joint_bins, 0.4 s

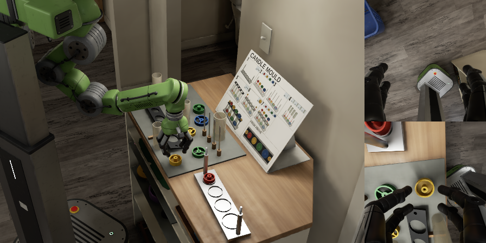R joints 67 -49 86 76 122 146 -90, 198 -471 71, 0 0 -100, -82 58 0, 44, tips 18 -30 147, 18 30 146, -18 31 146, -18 -30 146. L joints 45 -21 96 42 110 160 -167, 363 479 154, 0 0 -100, 61 -79 0, 126, tips 18 74 147, 18 -74 147, -18 -74 147, -18 74 147. Torso joints 741. Base. Camera -830 -1259 1200, 64 47 -61, 59 -80 0

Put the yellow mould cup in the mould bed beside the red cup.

130 141 105 130 141 111 139 89 128 128 128 128 128 128 128 128 128 128 128 128 128 128 128 128 128 128 128 255 128 128 128 128 128 128 128 128 128 128 128 128 128 128 128 128
